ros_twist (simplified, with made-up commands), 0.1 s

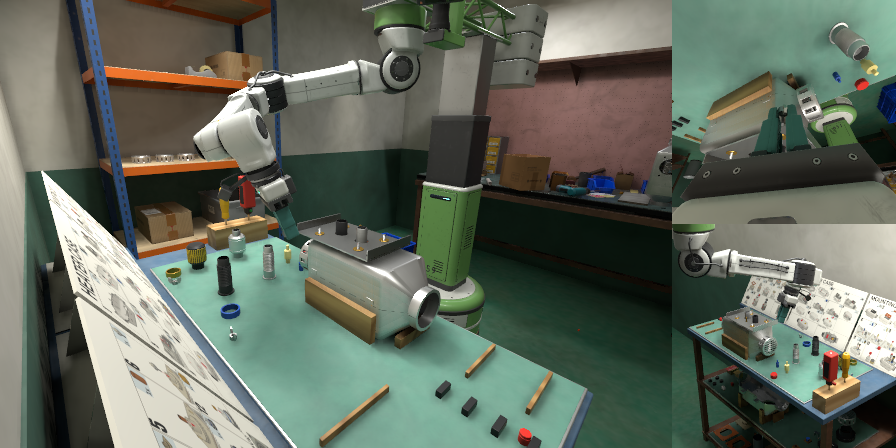R 761 72 176, -35 12 -93, -32 -95 0, 12. Base. Camera 1144 631 407, -65 -70 -30, -74 68 2

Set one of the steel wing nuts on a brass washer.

twist: {linear: {x: -0.057, y: 0.050, z: 0.198}, angular: {x: -0.05, y: -0.06, z: 0.69}}
gripper: {position: 0.009}
cmd_vel: {linear: {x: 0.000, y: 0.000}, angular: {z: 0.00}}
